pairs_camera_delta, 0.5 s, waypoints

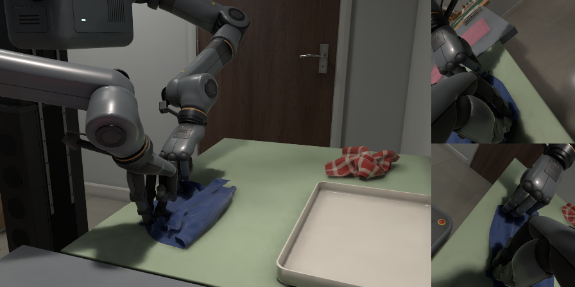R -119 128 742, 1 97 25, 44 -22 87, 0, tips 16 37 124, 24 49 124, 6 49 124, -13 41 62. L -86 92 877, 0 97 26, 32 -25 91, 0, tips 18 -45 120, 25 -59 124, 6 -51 122, -14 -43 57. Base. Camera 333, 0 -97 -26

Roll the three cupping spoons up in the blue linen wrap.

R: position x=+5 y=-18 z=-8 rotation rx=+2.0 ry=+0.6 rz=+4.0 thumb thumb_x=+6 thumb_y=+39 thumb_z=-21 index index_x=-2 index_y=-21 index_z=-11 middle middle_x=+0 middle_y=-17 middle_z=-10 ring ring_x=+0 ring_y=+0 ring_z=-4 | L: position x=+9 y=-19 z=-8 rotation rx=+1.6 ry=-2.5 rz=+3.0 thumb thumb_x=+3 thumb_y=-25 thumb_z=-14 index index_x=-2 index_y=+19 index_z=-8 middle middle_x=+0 middle_y=+13 middle_z=-7 ring ring_x=+0 ring_y=+0 ring_z=+0 | base forward=+0 left=+0 turn_left=+0.0
